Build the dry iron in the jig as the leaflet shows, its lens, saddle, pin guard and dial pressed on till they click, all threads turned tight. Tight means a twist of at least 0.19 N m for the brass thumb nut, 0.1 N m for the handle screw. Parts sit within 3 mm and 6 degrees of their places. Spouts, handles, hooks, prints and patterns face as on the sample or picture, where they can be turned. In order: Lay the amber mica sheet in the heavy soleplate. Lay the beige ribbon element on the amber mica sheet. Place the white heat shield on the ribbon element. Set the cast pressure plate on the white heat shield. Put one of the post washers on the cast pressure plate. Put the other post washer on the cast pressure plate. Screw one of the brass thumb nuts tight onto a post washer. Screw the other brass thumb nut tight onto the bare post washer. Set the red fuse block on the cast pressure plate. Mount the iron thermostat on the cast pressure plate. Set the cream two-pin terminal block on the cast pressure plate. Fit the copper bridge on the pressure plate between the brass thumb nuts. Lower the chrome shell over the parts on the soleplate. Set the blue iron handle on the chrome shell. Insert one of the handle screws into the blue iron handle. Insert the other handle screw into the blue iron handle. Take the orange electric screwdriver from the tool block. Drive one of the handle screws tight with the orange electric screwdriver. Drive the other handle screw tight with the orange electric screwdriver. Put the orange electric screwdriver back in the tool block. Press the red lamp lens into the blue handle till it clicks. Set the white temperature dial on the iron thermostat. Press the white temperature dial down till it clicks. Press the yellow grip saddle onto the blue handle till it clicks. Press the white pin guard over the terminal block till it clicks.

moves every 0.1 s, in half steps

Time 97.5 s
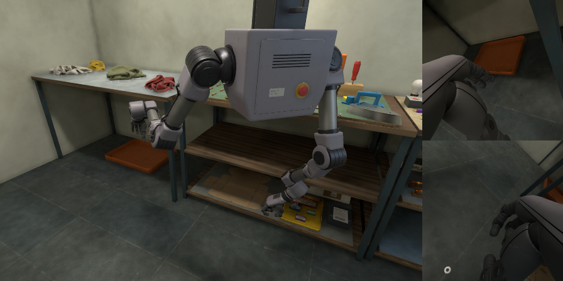C526 R583727490500600500405500530016t515525609i523568610m505544574r489540566l473537560e613610444 L405641554500600500530500405096t515512623i526395624m505394625r484394622l460398603e455601463

R500516500e500516500 L500516500e500516500
R500528500e500528500 L500528500e500528500
R500538500e500538500 L500538500e500538500
R500546500e499544504 L500546500e502542501
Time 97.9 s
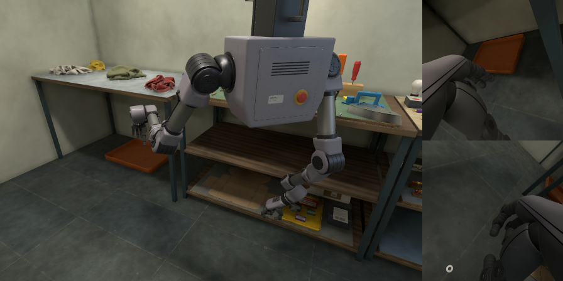C526 R583733490500600500405500530016t515525609i523568610m505544574r489540566l473537560e612615444 L405647554500600500530500405096t515512623i526395624m505394625r484394622l460398603e455606463

R500554500e497548512 L500556500e502544501
R500550500e498546508 L500550500e502544501
R500544500e499544502 L500544500e500544500
R500542500e500542500 L500542500e500542500
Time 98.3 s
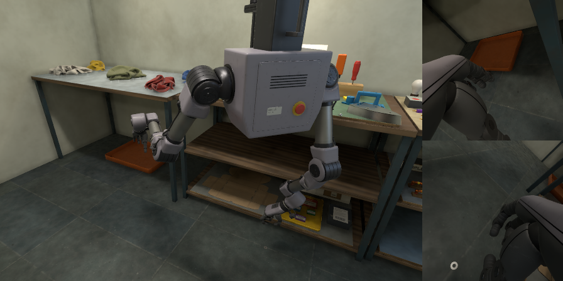C526 R583743490500600500404500530016t515525609i523568610m505544574r489540566l473537560e612625445 L405657554500600500530500405096t515512623i526395624m505394625r484394622l460398603e455616463

R501542498e499542502 L500542500e500542500
R500540500e500542500 L500540500e500542500
R500542500e500542500 L500542500e500542500
R500542500e499542498 L500540500e500542500
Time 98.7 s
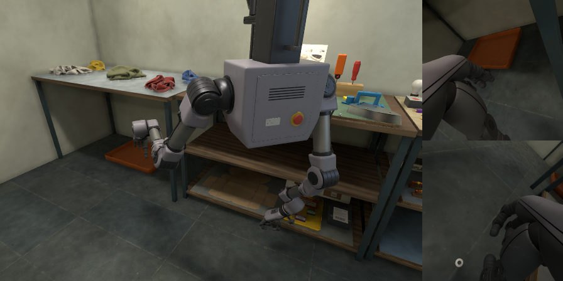C526 R583754490500600500405500530016t515525609i523568610m505544574r489540566l473537560e612634446 L405667554500600500530500405096t515512623i526395624m505394625r484394622l460398603e455625463

R500540500e500542500 L500540500e500542500
R500542500e500542500 L500542500e500542500
R500542500e500544500 L500544500e500542500
R499540502e500542500 L500542500e500542500
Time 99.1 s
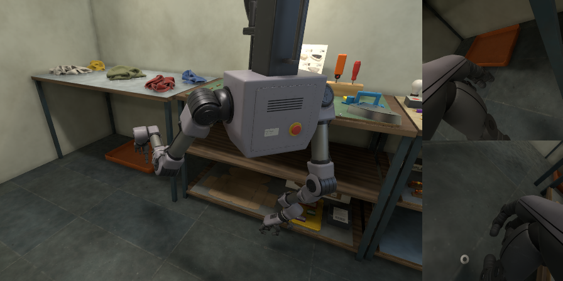C526 R583762490500600500404500530016t515525609i523568610m505544574r489540566l473537560e612643445 L405676554500600500530500405096t515512623i526395624m505394625r484394622l460398603e455633463

R500544500e499542502 L500544500e500542500
R500540500e500542500 L500540500e500542500
R500540500e501540498 L500540500e500542500
R500542500e501542498 L500540500e500542500
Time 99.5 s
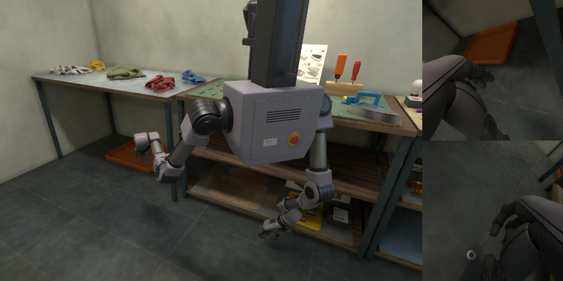C526 R583771490500600500404500530016t515525609i523568610m505544574r489540566l473537560e612651445 L405685554500600500530500405096t515512623i526395624m505394625r484394622l460398603e455642463

R500540500e499542498 L500540500e498542499
R500532500e501538490 L500532500e498542499
R500524500e501530488 L500524500e496534499
hold
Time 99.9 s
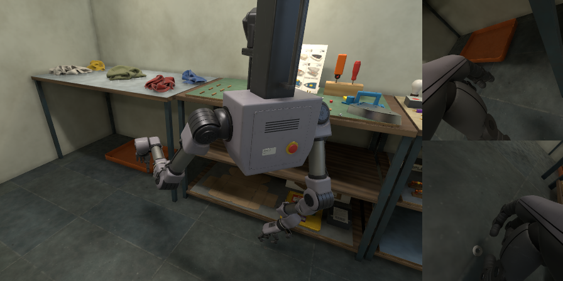C526 R583777490500600500405500530016t515525609i523568610m505544574r489540566l473537560e613659444 L405691554500600500530500405096t515512623i526395624m505394625r484394622l460398603e455651463

hold
hold
hold
L500502500
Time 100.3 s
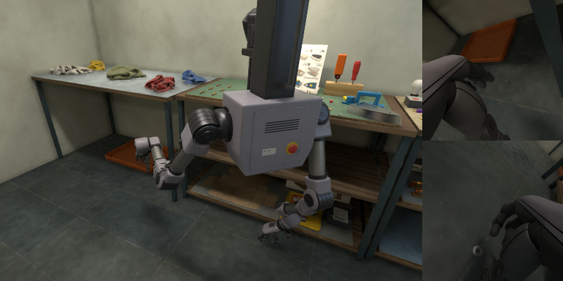C526 R583777490500600500405500530016t515525609i523568610m505544574r489540566l473537560e613660444 L405691554500600500530500405096t515512623i526395624m505394625r484394622l460398603e455651463

R501502498
R499514498
R494530500499500504500
R491538502
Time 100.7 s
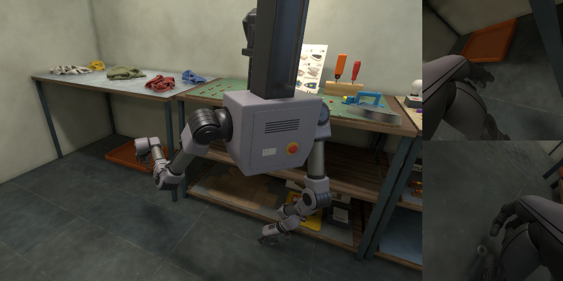C526 R582780489499600500404499530016t515525609i523568610m505544574r489540566l473537560e612661447 L405691554500600500530500405096t515512623i526395624m505394625r484394622l460398603e455651463

R493538504501500504500
R496528501
R498518499
R501512496
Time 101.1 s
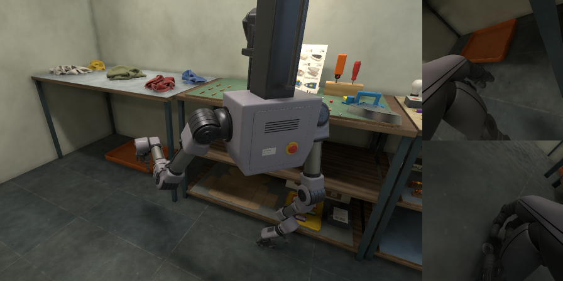C526 R581786490497600500405497530016t515525609i523568610m505544574r489540566l473537560e610663456 L405691554500600500530500405096t515512623i526395624m505394625r484394622l460398603e455651463

R501508498
R500506500
hold
hold
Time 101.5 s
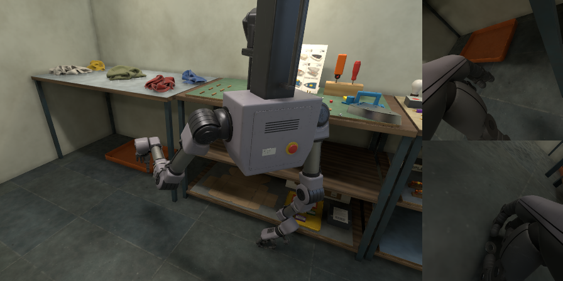C526 R581787489497600500405497530016t515525609i523568610m505544574r489540566l473537560e610664458 L405691554500600500530500405096t515512623i526395624m505394625r484394622l460398603e455651463

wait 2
R500502500
R499504502499500502500
R499504502
hold
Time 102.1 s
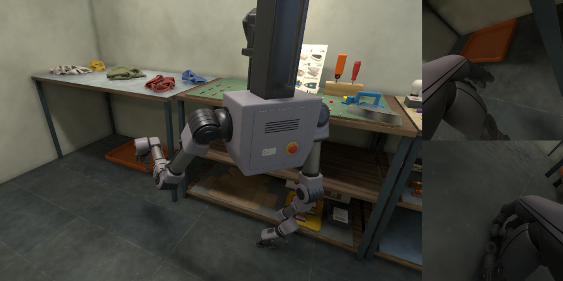C526 R581788489496600500405496530015t516525608i523568610m505544574r489540566l473537560e610664460 L405691554500600500530500405096t515512623i526395624m505394625r484394622l460398603e455651463

R500502500
hold
hold
R498502501500498500500
R498504501
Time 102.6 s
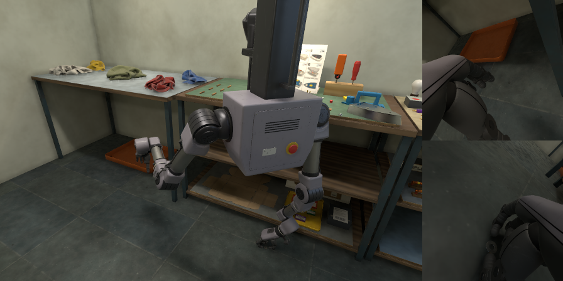C526 R581788490496600500404497529015t516525608i523568610m505544574r489540566l473537560e610664460 L405691554500600500530500405096t515512623i526395624m505394625r484394622l460398603e455651463

R497504503
R497506503
R497506503500500500500
Rt499499502i500499500
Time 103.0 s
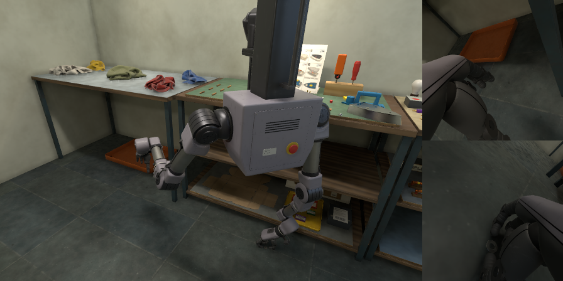C526 R581788490497600499404497529015t516526607i523568609m505544574r489540566l473537560e609664461 L406691554500600500530500405096t515512623i526395624m505394625r484394622l460398603e455651463

R495504503
Rt498499503
hold
hold
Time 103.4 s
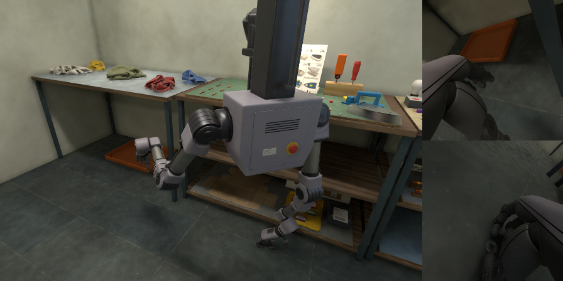C526 R581788490497600499404497529015t516525607i523568609m505544574r489540566l473537560e609664460 L406691554500600500530500405096t515512623i526395624m505394625r484394622l460398603e455651463

R498500501i500499501
R498498501
Rt498499503
R499502502
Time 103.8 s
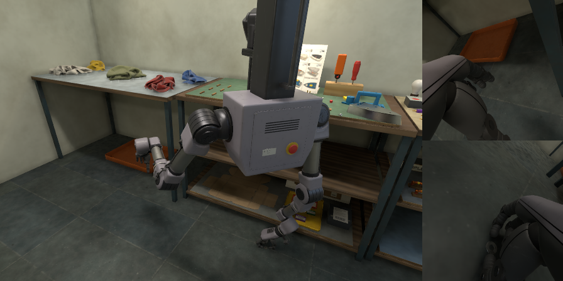C526 R581788489497600499404497529015t515525609i523567610m505544574r489540566l473537560e610664459 L405691554500600500530500405096t515512623i526395624m505394625r484394622l460398603e455651463

R499504504i500501500
Rt500500501i500498500
R497504503t500503500i500494499
hold
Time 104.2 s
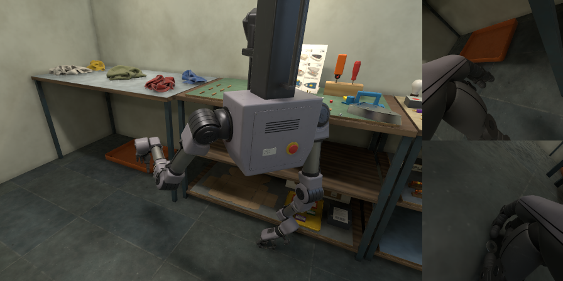C526 R582788489497600499404497529012t516527608i522563610m505544574r489540566l473537560e610664460 L406691554500600500530500405096t515512623i526395624m505394625r484394622l460398603e455651463

Rt500504500i500495499
Ri500495500
hold
Rt499503501i499496501
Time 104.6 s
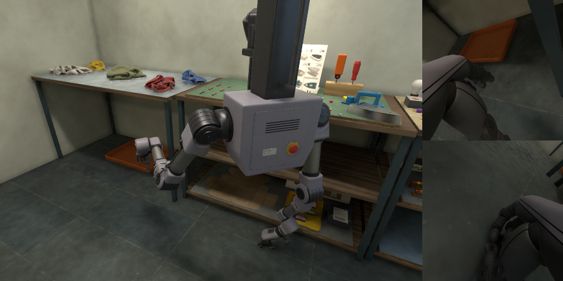C526 R582788489497600499404497529008t516528608i522559609m505544574r489540566l473537560e610664460 L406691554500600500530500405096t515512623i526395624m505394625r484394622l460398603e455651463

Rt499504501i499495500
hold
Rt500505501i500495500
Rt500502500i500498499
Rt500505499i500496498m500500498r500500498l500500498
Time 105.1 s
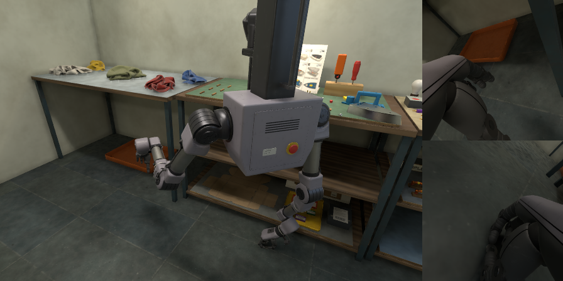C526 R582788489497600499404497529006t516529608i522555610m505544574r489540566l473537560e610664460 L406691554500600500530500405096t515512623i526395624m505394625r484394622l460398603e455651463

Ri500496497m500500497r500500497
R495498503t500506499i499495498m500500497l500500497
R495492503m500500497r500500497
R496486501i500495497m500500497r500500497l500500498
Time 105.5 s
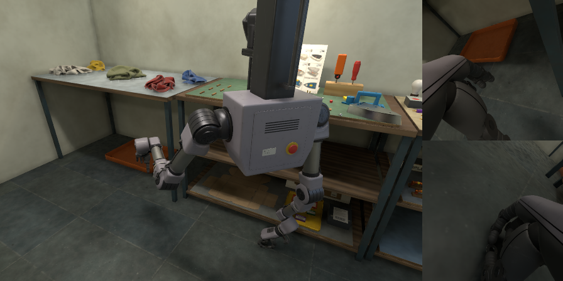C526 R581787490496600500404497529005t515529609i522555611m505544570r489540562l473537557e610664459 L405691554500600500530500405096t515512623i526395624m505394625r484394622l460398603e455651463

R500484500m500500497l500500498
R502482499m500500497r500500497l500500498
R501482498
R501482498m500500497r500501498l500501498
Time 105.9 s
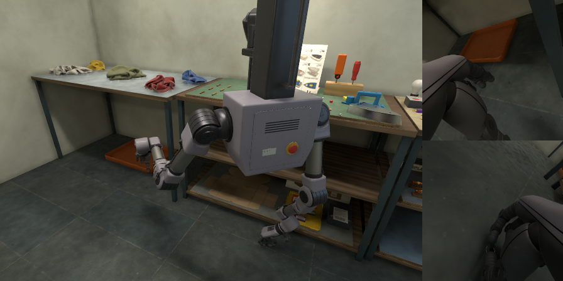C526 R581783490496600499404497529006t515529609i522555610m505544567r489540559l473538555e611663453 L405691554500600500530500405096t515512623i526395624m505394625r484394622l460398603e455651463

R498482501
R498488501
R500494500m500501499r500501499l500501499
hold
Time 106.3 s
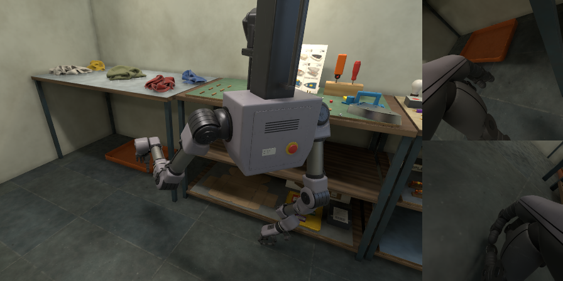C526 R581781490496600500404497529006t515529609i522555610m505544565r488541558l473539553e612662450 L405691554500600500530500405096t515512623i526395624m505394625r484394622l460398603e455651463

hold
R500500500
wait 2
R500496500 L500496500
R500490500t502506497i500496498e500492500 L500490500e500492500
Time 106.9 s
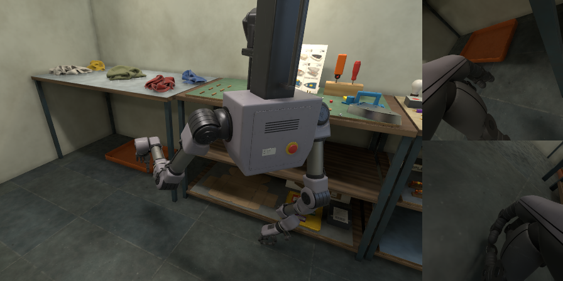C526 R581781490496600500404497529006t515529609i522555610m505545565r488542558l472539553e612661449 L405691554500600500530500405096t515512623i526395624m505394625r484394622l460398603e455651463

R500484500e499484502 L500484500e500482500
R498478501e499476504 L500478500e500474500
R499472502e499470502 L499472502e500470500
R500464500e499464502 L500464500e500464500
